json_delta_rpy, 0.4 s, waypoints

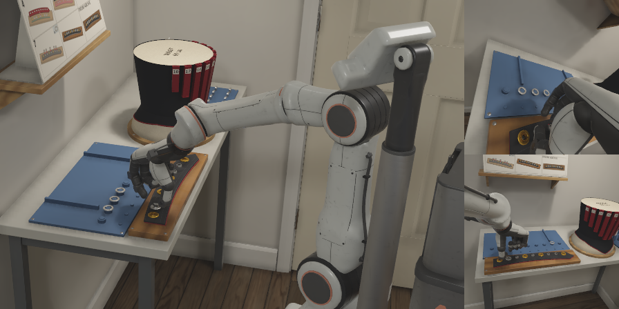R 580 -126 32, 0 1 -100, 94 -33 0, 12, tips 24 43 154, 25 90 157, 9 63 104, -14 57 93, -30 55 84. Base. Camera -259 1199 955, 38 -81 -45, -89 -45 6

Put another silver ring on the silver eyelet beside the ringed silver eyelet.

{"arm": {"position": {"x": 76.5, "y": 41.8, "z": -2.8}, "rotation": {"roll": -0.3, "pitch": 0.0, "yaw": -14.2}, "thumb": {"thumb_x": 0.1, "thumb_y": 0.4, "thumb_z": 0.4}, "index": {"index_x": -0.4, "index_y": -0.4, "index_z": -0.1}, "middle": {"middle_x": 0.0, "middle_y": -0.7, "middle_z": 1.7}, "ring": {"ring_x": 0.0, "ring_y": 0.5, "ring_z": 0.8}, "little": {"little_x": 0.0, "little_y": 0.5, "little_z": 0.3}}, "base": {"forward": 0.0, "left": -0.1, "turn_left": 0.0}}
